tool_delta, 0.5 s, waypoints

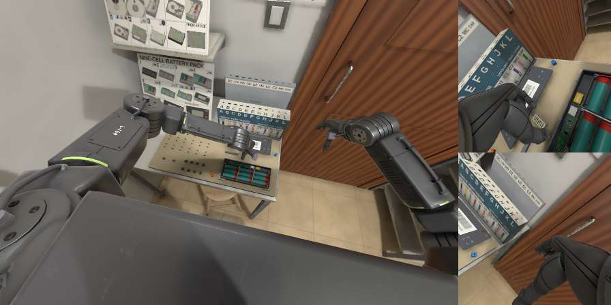R 355 480 340, 0 100 0, 7 0 100, 81, tips 13 -10 103, 18 89 104, 3 89 105, -11 90 102, -24 88 86. L 80 629 351, -11 99 -13, -59 -17 -79, 26, tips 13 -12 105, 13 -66 105, 5 -36 62, -8 -34 55, -18 -32 50. Base. Head 12 60. Camera 695, 0 87 50, 100 0 0

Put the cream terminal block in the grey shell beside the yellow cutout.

R500500500 L481492511520504460501t500500500i500500500m500500500r500500500l500500499 B500500500
